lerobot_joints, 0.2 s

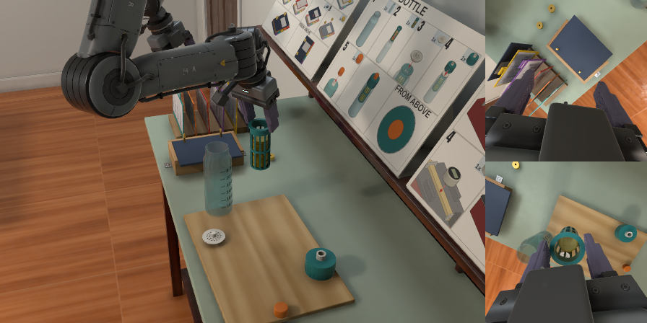R joints -30 26 -19 126 -33 -67 29, 245 -143 301, 25 18 -95, 59 -81 0, 54. L joints -51 40 -35 131 32 -48 -36, 133 205 289, 35 -6 -93, -81 -53 -27, 94. Torso joints 787. Base. Camera -95 -1202 920, 22 81 -55, 96 -27 0
{"right_j1.pos": -30.0, "right_j2.pos": 26.0, "right_j3.pos": -19.5, "right_j4.pos": 126.0, "right_j5.pos": -33.1, "right_j6.pos": -67.0, "right_j7.pos": 28.8, "right_grip.pos": 58, "left_j1.pos": -51.4, "left_j2.pos": 40.2, "left_j3.pos": -35.5, "left_j4.pos": 130.6, "left_j5.pos": 31.6, "left_j6.pos": -48.0, "left_j7.pos": -36.3, "left_grip.pos": 100, "t1.pos": 786.7, "forward.pos": 0.0, "left.pos": 0.0, "turn_left.pos": 0.0}

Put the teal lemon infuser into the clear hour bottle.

{"right_j1.pos": -33.7, "right_j2.pos": 16.0, "right_j3.pos": -12.0, "right_j4.pos": 131.3, "right_j5.pos": -53.6, "right_j6.pos": -71.7, "right_j7.pos": 26.6, "right_grip.pos": 48, "left_j1.pos": -51.3, "left_j2.pos": 40.1, "left_j3.pos": -35.5, "left_j4.pos": 130.6, "left_j5.pos": 31.7, "left_j6.pos": -48.0, "left_j7.pos": -36.4, "left_grip.pos": 100, "t1.pos": 786.9, "forward.pos": 0.0, "left.pos": 0.1, "turn_left.pos": 0.0}
